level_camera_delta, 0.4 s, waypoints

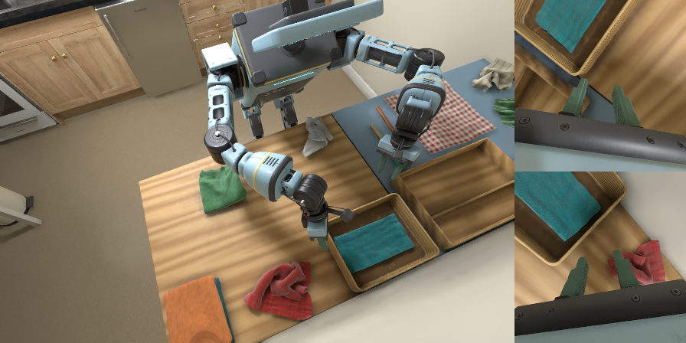R 167 762 165, 29 87 -39, -21 -34 -92, 39. L 410 757 389, -2 94 -33, -71 22 67, 38. Base. Camera 1704, -4 88 47, 100 5 0

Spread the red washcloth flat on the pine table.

R473530485512527485500 L472505587514471517501 B500500500
